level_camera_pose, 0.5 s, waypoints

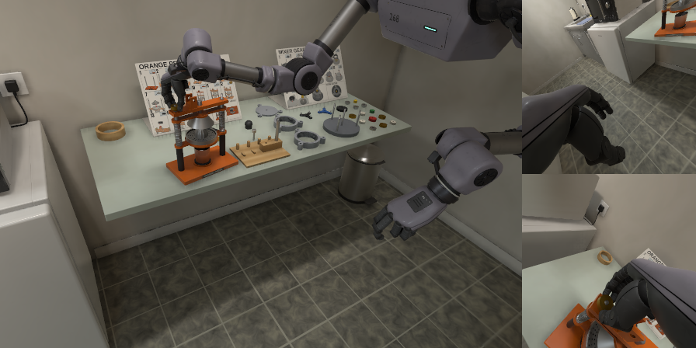R -244 434 952, 0 100 -1, -77 1 64, 20, tips 13 27 124, 22 63 125, 5 61 124, -12 42 56, -28 39 51. L 345 532 547, 8 98 19, 96 -12 25, 59, tips 15 -9 124, 24 -84 125, 5 -84 126, -11 -40 66, -27 -37 60. Base. Camera 1479, 3 58 81, 100 -6 0
R439608488500600499423501564020t500500500i500500500m500500500r500500500l500500500 L586633387508598519596488525059t500500500i500500500m500500500r500500500l500500500 B500500500

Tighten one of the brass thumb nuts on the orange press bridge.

R438608488500600500502500600005t505518495i499494498m500495498r500501500l500501500 Lr500499499
